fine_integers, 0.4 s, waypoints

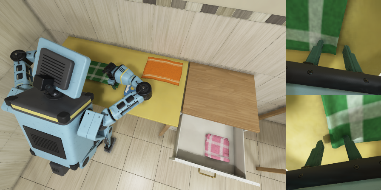R 434 -178 841, -10 -1 -100, 100 0 -10, 46. L 434 173 843, -11 0 -99, -99 0 11, 46. Base. Camera -12 -561 1787, 41 13 -90, 29 -96 -1
43411,-17750,84113,-21717,-21801,1123,4590,43369,17290,84325,21659,-21585,-1186,4556,0,0,0

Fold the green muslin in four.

44081,-17737,86639,-22387,-22451,-317,4590,44045,17217,86820,22367,-22298,323,4556,21,0,0
